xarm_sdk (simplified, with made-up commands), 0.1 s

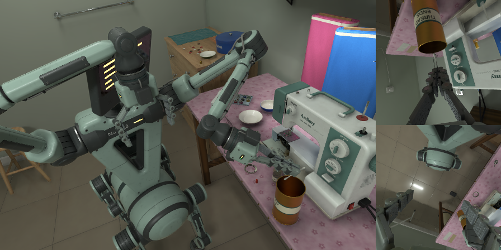R 333 18 1069, 0 0 -100, 0 100 0, 116. L 587 277 957, 71 54 -45, -60 80 0, 1. Camera 814 -122 1445, -71 37 -60, 55 82 -14
right.set_servo_cartesian([332.8, 17.9, 1069.5, 179.8, 0.0, 179.9])
right.set_gripper_position(850)
left.set_servo_cartesian([586.7, 276.9, 956.8, 179.5, 63.2, -143.3])
left.set_gripper_position(6)

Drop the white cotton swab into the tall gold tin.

right.set_servo_cartesian([332.9, 17.9, 1069.4, 179.8, 0.0, 179.9])
left.set_servo_cartesian([586.4, 277.3, 938.5, 179.1, 63.1, -143.6])
left.set_gripper_position(0)
